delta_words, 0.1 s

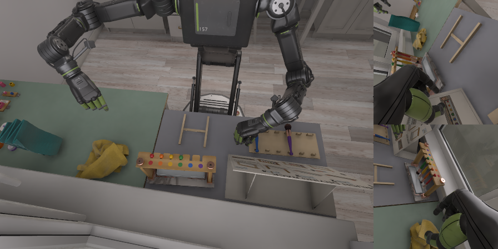R -364 578 425, 0 100 -1, 64 -1 -77, 22, tips 15 21 124, 15 72 125, 7 44 74, -10 40 66, -21 39 60. L 164 747 325, -11 92 -37, 98 4 -19, 11, tips 15 -28 124, 15 -66 126, 7 -43 74, -10 -40 66, -21 -39 60. Base. Camera 871, -7 87 49, 100 8 0

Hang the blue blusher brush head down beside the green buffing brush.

R right 0 close 1t500500500i500501500m500500500r500500500l500500500 L right 28 down 15 tipaway 9 ccw 2 tipright 3 open 1t500500500i500500500m500500500l500500500
